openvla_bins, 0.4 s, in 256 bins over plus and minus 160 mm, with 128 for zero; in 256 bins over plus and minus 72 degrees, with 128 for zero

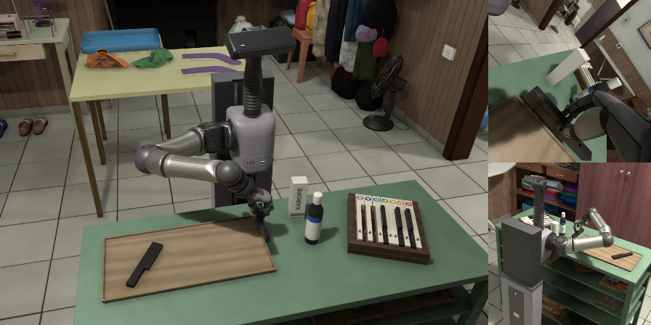R 47 156 1295, -1 83 55, 97 -13 22, 8, tips 13 29 104, 20 49 105, 5 50 105, -8 35 47. Base. Camera 945, 2 -83 -55

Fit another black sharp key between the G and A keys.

145 101 109 128 129 129 0 128 128 128 128 128 128 128 128 128 128 129 127 128 128 128
